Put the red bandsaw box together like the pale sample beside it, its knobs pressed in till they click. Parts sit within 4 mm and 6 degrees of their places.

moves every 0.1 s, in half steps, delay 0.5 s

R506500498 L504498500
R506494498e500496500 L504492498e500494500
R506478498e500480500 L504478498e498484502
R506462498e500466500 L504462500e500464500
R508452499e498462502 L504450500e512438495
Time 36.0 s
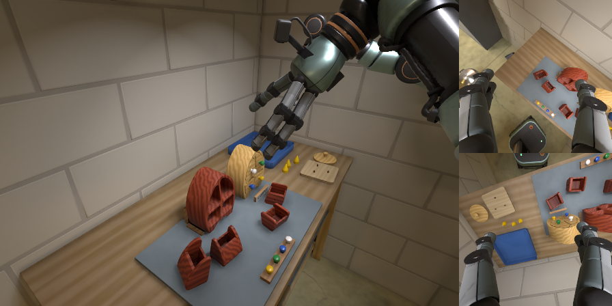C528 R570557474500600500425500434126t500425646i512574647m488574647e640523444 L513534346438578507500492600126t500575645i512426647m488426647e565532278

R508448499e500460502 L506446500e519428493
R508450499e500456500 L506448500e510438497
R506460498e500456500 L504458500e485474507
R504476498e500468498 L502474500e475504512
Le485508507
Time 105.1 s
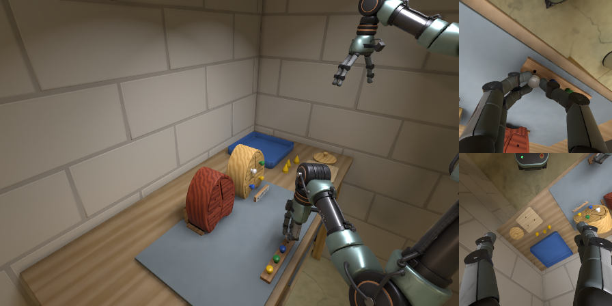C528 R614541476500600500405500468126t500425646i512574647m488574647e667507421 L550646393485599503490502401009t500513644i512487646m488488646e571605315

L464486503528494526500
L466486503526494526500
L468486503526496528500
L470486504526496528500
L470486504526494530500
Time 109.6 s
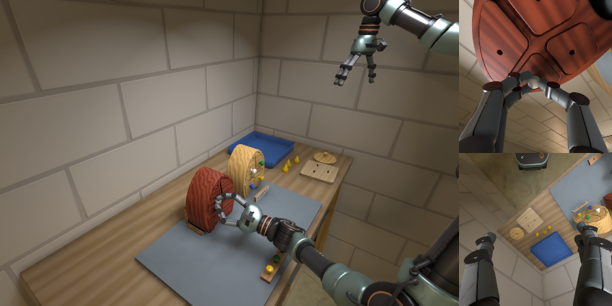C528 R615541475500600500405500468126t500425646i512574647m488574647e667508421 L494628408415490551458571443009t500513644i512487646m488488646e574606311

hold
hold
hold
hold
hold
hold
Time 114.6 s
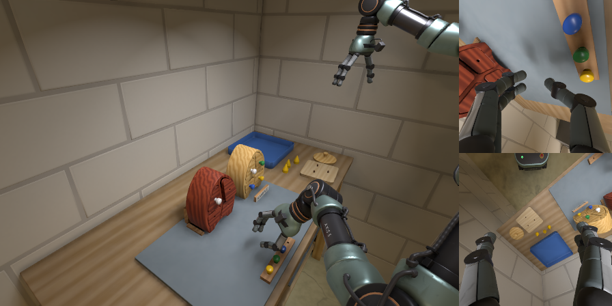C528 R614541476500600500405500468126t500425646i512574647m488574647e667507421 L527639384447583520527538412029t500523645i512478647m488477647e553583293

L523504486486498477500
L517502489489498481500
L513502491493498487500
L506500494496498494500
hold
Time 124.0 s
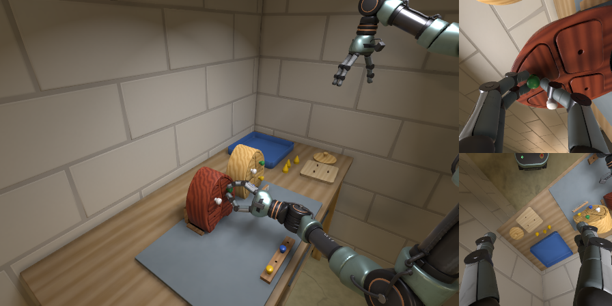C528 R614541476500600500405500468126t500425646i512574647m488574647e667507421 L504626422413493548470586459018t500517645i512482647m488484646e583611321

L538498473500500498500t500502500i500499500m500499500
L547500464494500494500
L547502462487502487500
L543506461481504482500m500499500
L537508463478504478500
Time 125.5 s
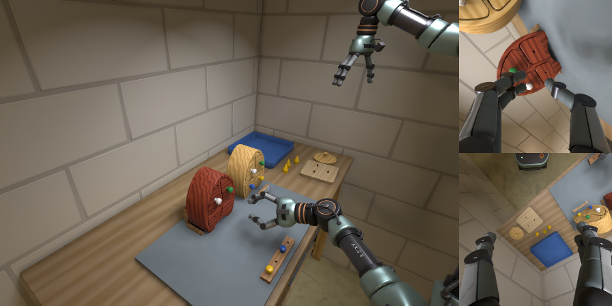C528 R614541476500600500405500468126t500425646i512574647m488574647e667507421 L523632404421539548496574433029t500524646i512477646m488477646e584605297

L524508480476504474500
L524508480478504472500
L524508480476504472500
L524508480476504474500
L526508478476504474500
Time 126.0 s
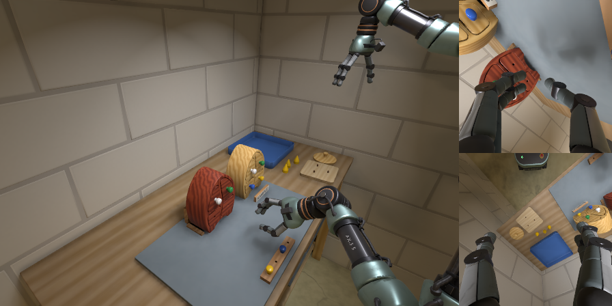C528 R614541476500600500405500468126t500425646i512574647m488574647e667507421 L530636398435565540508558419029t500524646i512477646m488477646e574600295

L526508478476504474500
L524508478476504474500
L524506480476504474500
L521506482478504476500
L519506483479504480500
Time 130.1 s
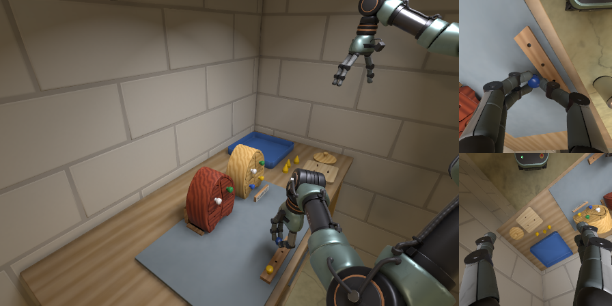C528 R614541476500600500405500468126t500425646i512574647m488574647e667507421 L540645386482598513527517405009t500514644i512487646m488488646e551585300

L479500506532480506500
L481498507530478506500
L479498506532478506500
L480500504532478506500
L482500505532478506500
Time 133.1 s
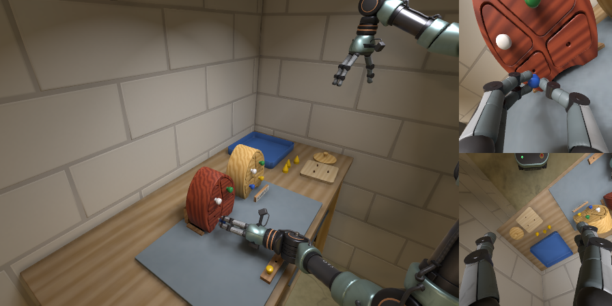C528 R614541476500600500405500468126t500425646i512574647m488574647e667507421 L499646405415509551542571557009t500514644i512487646m488488646e579607309

L494494504500498500500
L494494506
L494496506
L494496506
L494496506
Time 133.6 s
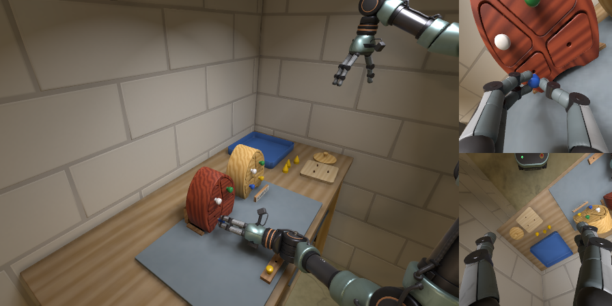C528 R614541476500600500405500468126t500425646i512574647m488574647e667507421 L498646405415509551542571557009t500514644i512487646m488488646e578607309

L494496506
L492496505
L492496505
L494496506
L489496507
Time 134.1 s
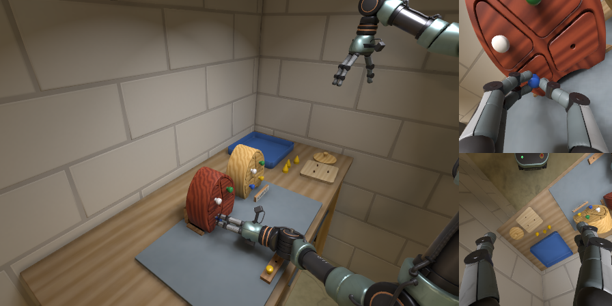C528 R614541476500600500405500468126t500425646i512574647m488574647e667507421 L496646407414509551541571557009t500514644i512487646m488488646e577607312

L489496507
L492496505500500500500
L500498500
hold
hold
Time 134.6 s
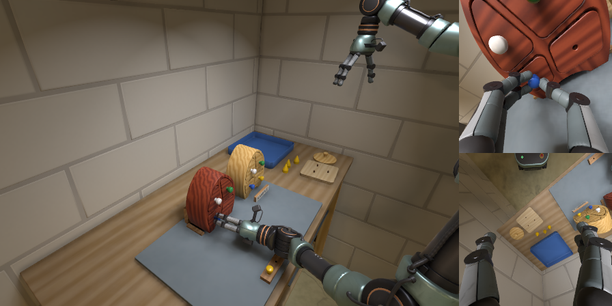C528 R615541475500600500405500468126t500425646i512574647m488574647e667507421 L494646408414509551541571557009t500514644i512487646m488488646e577607313

hold
hold
hold
L498496502
Lt500484493i500516493m500513495
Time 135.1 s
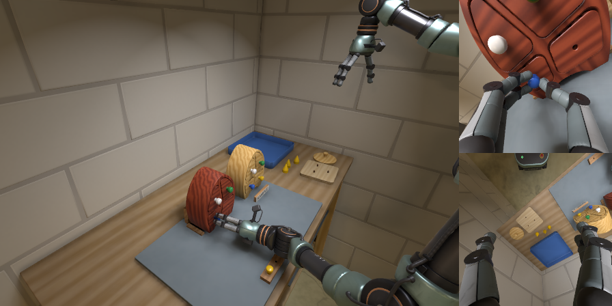C528 R614541476500600500405500468126t500425646i512574647m488574647e667508421 L494646408414509550541571557009t500514644i512487646m488488646e577607313

Lt500494498i500506498m500505498
Lt500501500i500499500m500499500
Lt500502500i500498500m500498500
Lt500503500i500497500m500497500
Lt500504500i500496500m500496500
Lt500506500i500493500m500493500
Lm500493500
L504496496t500502500m500496500
Lt500501500i500498500
L506498496t500500501
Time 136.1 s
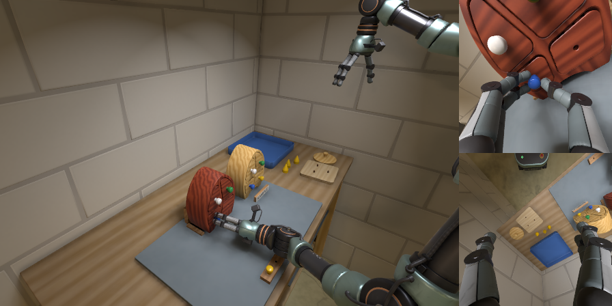C528 R614541476500600500405500468126t500425646i512574647m488574647e667508421 L494646408414509550541571557015t500517645i512484646m488485646e576607314

L521498486i500501500
L540496471500498498500t500501500i500499500m500499500
L555494460494492494500t500501500
L562492455489486487500
L558490456485484481500
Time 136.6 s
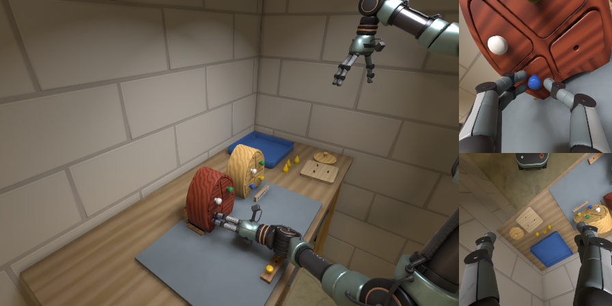C528 R614541476500600500405500468126t500425646i512574647m488574647e667507421 L494645408414509551541571557026t500522645i512478646m488479646e576607313

L547492462482484477500t500501500m500499500
L539494467478486472500
L534494473478492470500
L530494478478496470500
L526494480478498470500
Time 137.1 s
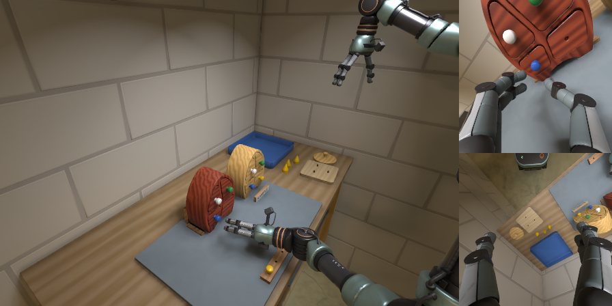C528 R614541476500600500405500468126t500425646i512574647m488574647e667507421 L507645398412521542543571556028t500523645i512478646m488478646e583607302

L523494482478500470500
L523494482478502470500
L521494482478504468500
L521494482478504468500
L520494481478504468500
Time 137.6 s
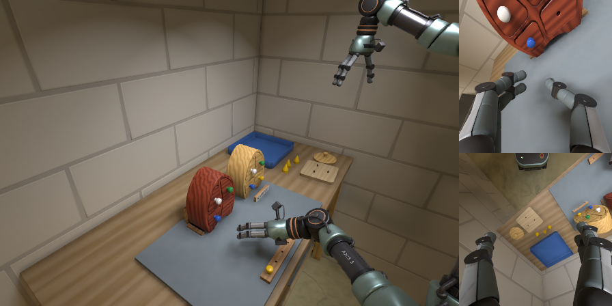C528 R614541476500600500405500468126t500425646i512574647m488574647e667508421 L515644391418549529557568546029t500524645i512477646m488477646e581604297

L520494479480506470500
L520494477480508470500
L518496475480508468500
L516496475480510468500
L516494473480512468500
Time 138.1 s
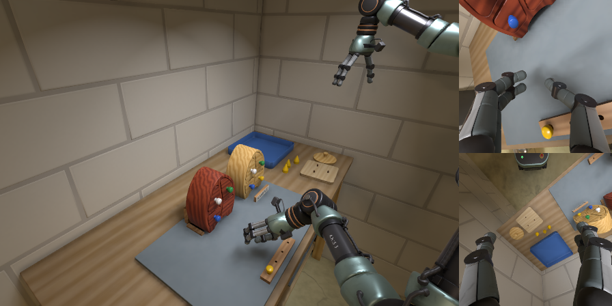C528 R614541476500600500405500468126t500425646i512574647m488574647e667507421 L522644385439577517578555529029t500524645i512477646m488477646e564594296

L516494471480514470500
L516494469480514470500
L516496469482514471500
L516494471482514471500
L514494473484514473500
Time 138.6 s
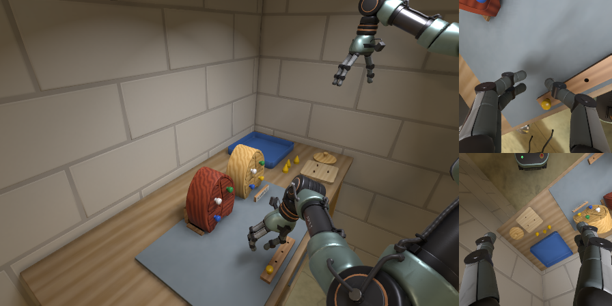C528 R614541476500600500405500468126t500425646i512574647m488574647e667507421 L526644379461592507592537514029t500524645i512477646m488477646e549581296

L512496477488512477500
L512496481489508483500
L509496485493506487500
hold
hold
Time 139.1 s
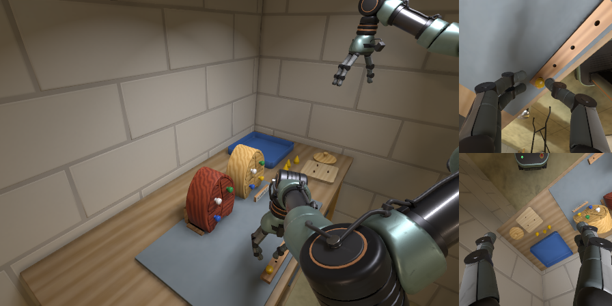C528 R614541476500600500405500468126t500425646i512574647m488574647e667507421 L531643371490599492599510495029t500524645i512477646m488477646e537562299

hold
L501516492498500500500
L501534486t500498500i500502500m500502500
L503538490t500496499i500503499m500503499
L502530494t500498500i500502500m500502500
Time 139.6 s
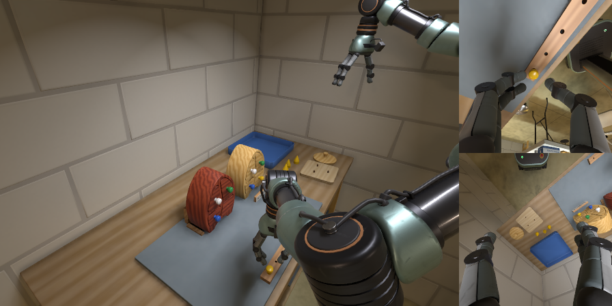C528 R614541476500600500405500468126t500425646i512574647m488574647e667507421 L532643368499599487599500490029t500524645i512477646m488477646e536560300

L502516498500500502500t500496499i500503499m500503499
Lt500500501i500500501m500500501
Lt500497500i500502500m500502500
Lt500499501i500502501m500501501
Lt500496500i500505500m500504500
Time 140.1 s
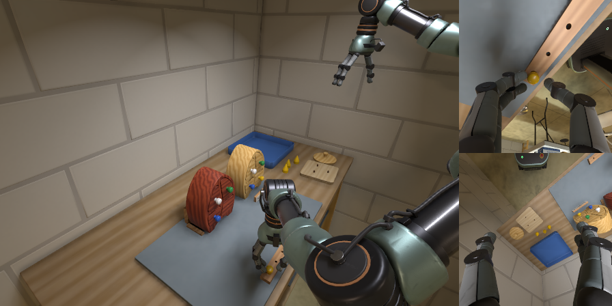C528 R614541476500600500405500468126t500425646i512574647m488574647e667507421 L532650366500599486599499490025t500522645i512479646m488479646e540569298

Lt500496500m500504500
Lt500495500i500505500m500505500
Lt500495500i500505500m500505500
Lt500501500i500500499m500505500
Lm500502500
Lt500490496i500509497m500506498
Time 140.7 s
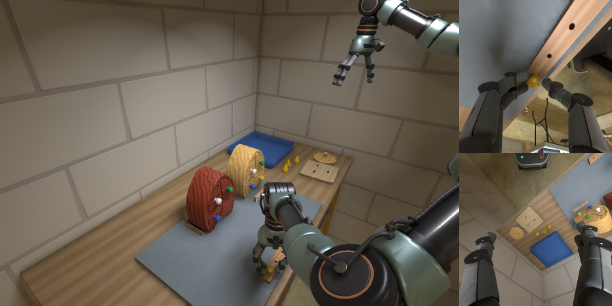C528 R614541476500600500405500468126t500425646i512574647m488574647e667507421 L532652366499599486599500490018t500518645i512483647m488482647e542573298

Lt500480491i500515495m500511495
Lt500480491m500512494
L502494498i500515495
L502480498t500484493i500515494
L502466500502500502500
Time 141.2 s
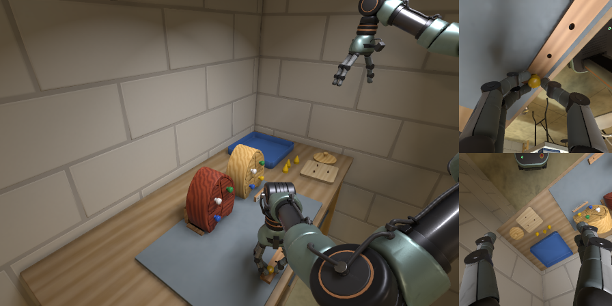C528 R614541476500600500405500468126t500425646i512574647m488574647e667507421 L532651366499599486599500490014t500517646i512484646m488487647e542573298

L500468506506500506500
L499478514511498511500
L496486524517498515500
L494492530520498522500
L493496534524496524500
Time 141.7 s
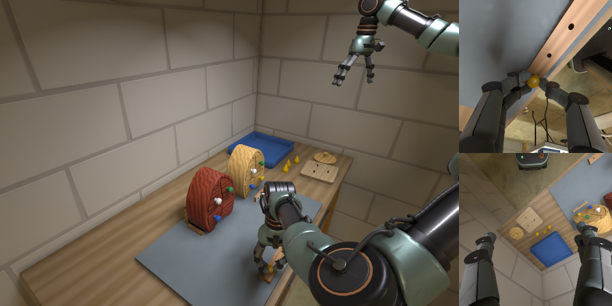C528 R614541476500600500405500468126t500425646i512574647m488574647e667507421 L532649367498599486599500490009t500513644i512485647m488487646e539567298

L493500538526496526500
L491502535526496526500
L491500535526496526500t500483492i500516493m500512495
L491500535524496528500t500484493i500515494
L493502538524496528500t500483492i500516494
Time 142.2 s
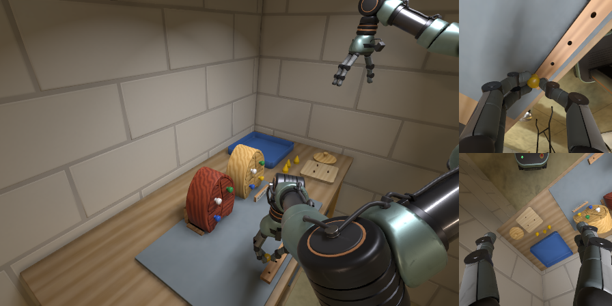C528 R614541476500600500405500468126t500425646i512574647m488574647e667507421 L530645372487599497599513492009t500513645i512485647m488487646e537561298

L493502536524496530500t500481491i500518493m500514494
L493502534524494530500t500483492i500516494m500512495
L493502536524494530500t500481491i500518493m500514494
L491502535524496530500t500479489i500520491m500516493
L491502535526496530500t500478488i500521490m500517492
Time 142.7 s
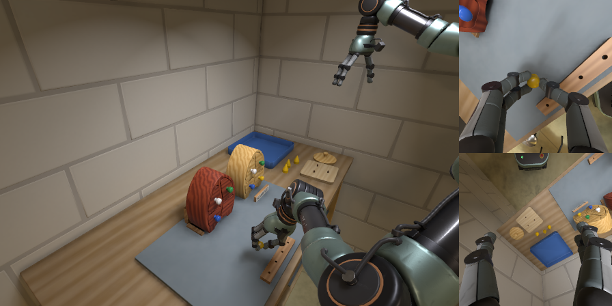C528 R614541476500600500405500468126t500425646i512574647m488574647e667507421 L527646383463591519593537502009t500513645i512485646m488488646e546575294

L489500535526494528500
L489502535526494528500i500521491
L487502537526496528500t500480490i500519492m500515494
L487500539526496528500t500478489i500521491m500517493
L487498537526496528500t500483492i500517493m500513495
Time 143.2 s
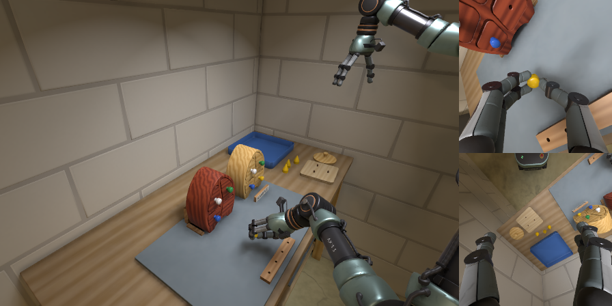C528 R614541476500600500405500468126t500425646i512574647m488574647e667507421 L524647394440572535580558517009t500513645i512485647m488488646e568596294

L487498537526498526500t500484493m500512495
L485498535524498524500t500485493i500515494m500511495
L487498533522498522500
L490498531521498520500
L486498529517500515500
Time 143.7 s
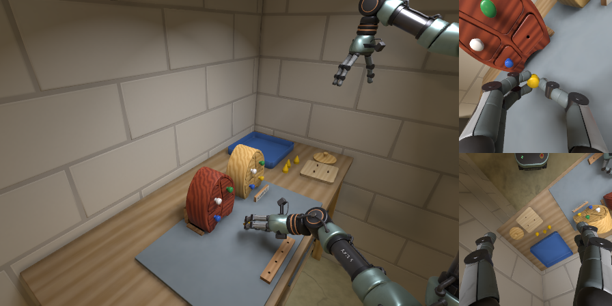C528 R614541476500600500405500468126t500425646i512574647m488574647e667507421 L520647404423544546562570536009t500512644i512486647m488488646e585607302

L482496527511500511500
L478496522506500506500
L477496516
L485496509
hold
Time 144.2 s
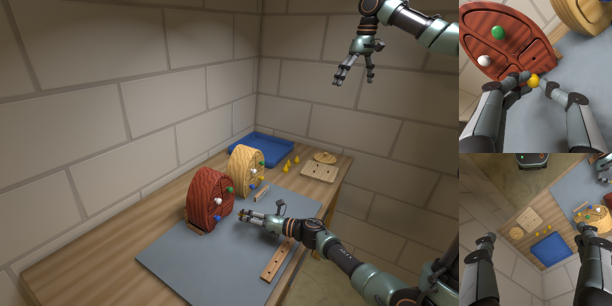C528 R614541476500600500405500468126t500425646i512574647m488574647e667507421 L516647414415517551546571553009t500513645i512486647m488488646e592612314

L502496498
hold
hold
L498496502500498500500
L496494506
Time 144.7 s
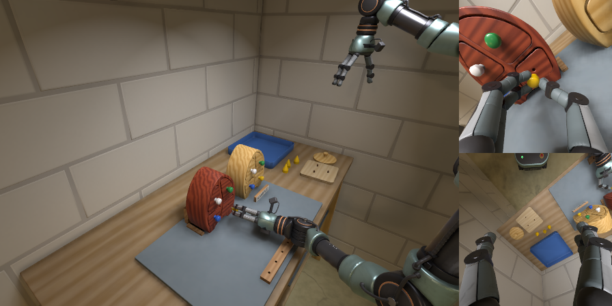C528 R614541476500600500405500468126t500425646i512574647m488574647e667507421 L510647420415509552542571557009t500513645i512486647m488488646e589612322

L495494508500498500500
L496496506
L494494506500498500500
L494494506
L494496506
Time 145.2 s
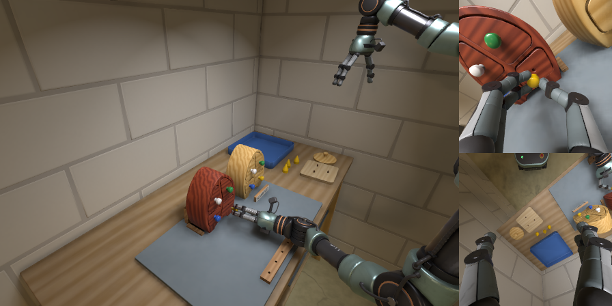C528 R614541476500600500405500468126t500425646i512574647m488574647e667507421 L510647421415509551542571557009t500513645i512486647m488488646e589612322

L494498506
L494496506
L494496504
L494496504
L492496505t500482492i500517493m500513495
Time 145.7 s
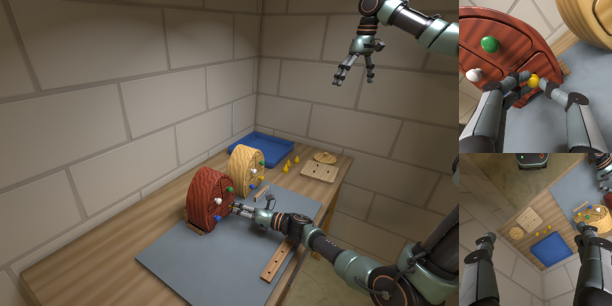C528 R614541476500600500405500468126t500425646i512574647m488574647e667507421 L508646423414510550541571557009t500513645i512486647m488488646e587612325

L489496507t500480490i500519492m500515494
L489496507t500477489i500521491m500516493
hold
hold
hold
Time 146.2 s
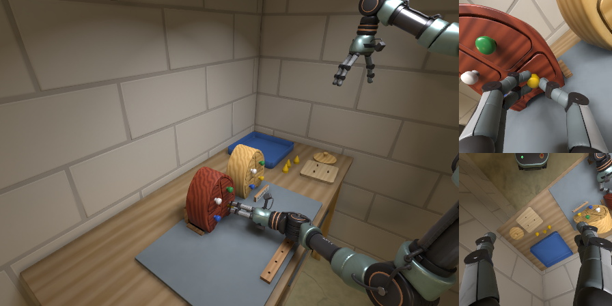C528 R615541476500600500405500468126t500425646i512574647m488574647e667507421 L506646424414510550541571557009t500513645i512486646m488488646e586612327

L494496500
L498496494t500483492i500516494m500512495
Lt500494497i500505498m500504498
Lt500501500i500499500m500499500
Lt500502500i500498500m500498500
Lt500503500i500497500m500497500
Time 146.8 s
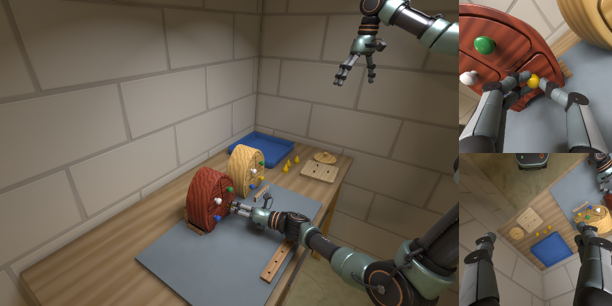C528 R615541475500600500405500468126t500425646i512574647m488574647e667508421 L506646424414510550541571557009t500513645i512486646m488488646e586612327

L500498498t500503500i500496500m500495500
Lt500505500i500494500m500494501
Lt500506500i500496500m500494501
Lt500504500i500498500
hold
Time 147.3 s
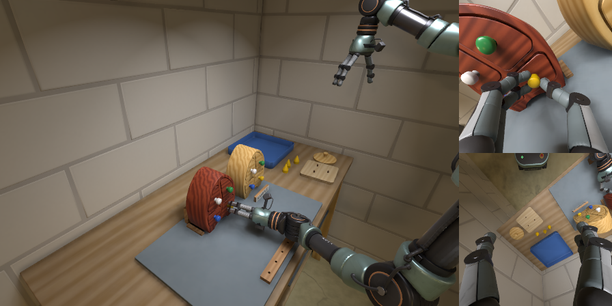C528 R614541476500600500405500468126t500425646i512574647m488574647e667507421 L505646424414509550541571557014t500516645i512484646m488487646e586612326

L506498496
L521498486
L538494473t500505500i500495500m500495500
L551476464t500512500i500488500m500487500
L557458460m500488500
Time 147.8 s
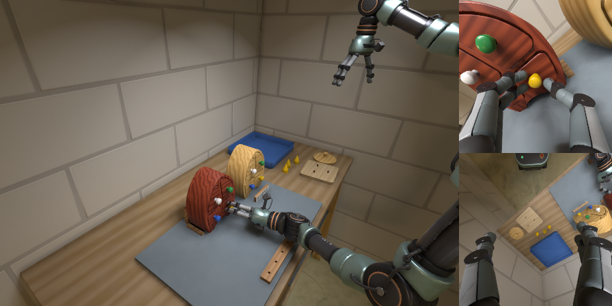C528 R614541476500600500405500468126t500425646i512574647m488574647e667507421 L505646424414510550541571557026t500522645i512479646m488480646e586612326

L553446464
L543440469
L532450478
L521464486
L511482493
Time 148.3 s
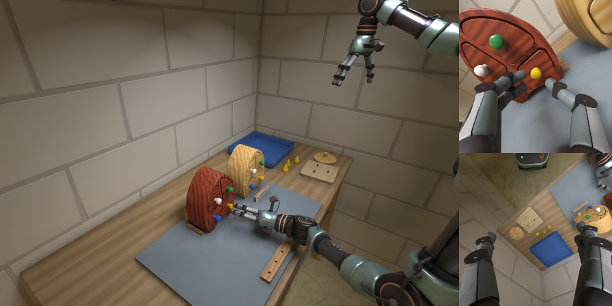C528 R614541476500600500405500468126t500425646i512574647m488574647e667507421 L514643417414510550541571557040t500529645i512473647m488473647e592612316

L504492496
hold
hold
hold
hold
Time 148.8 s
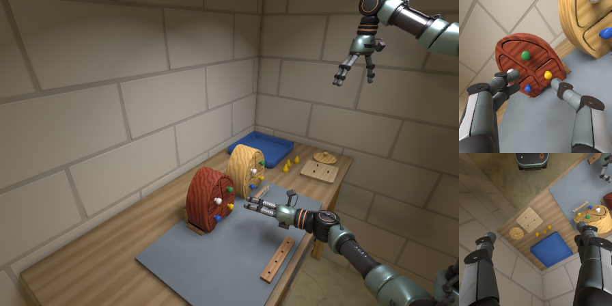C528 R614541476500600500405500468126t500425646i512574647m488574647e667507421 L522632411414510550541571557050t500534645i512467646m488467647e596611307

hold
hold
hold
hold
hold
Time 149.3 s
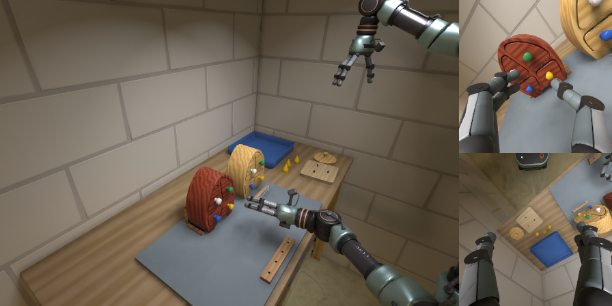C528 R614541476500600500405500468126t500425646i512574647m488574647e667507421 L523631411414510550541571557050t500534645i512467646m488467647e596611307

hold
hold
hold
hold
hold
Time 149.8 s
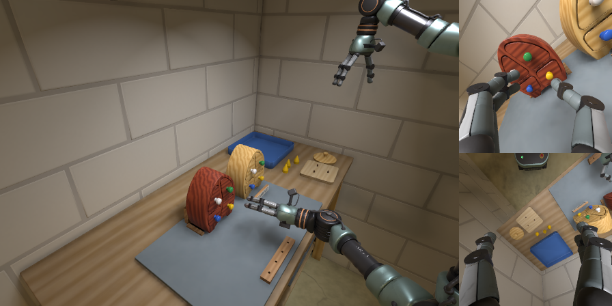C528 R614541476500600500405500468126t500425646i512574647m488574647e667507421 L522631411414510550541571557050t500534645i512467646m488467647e596611307

done
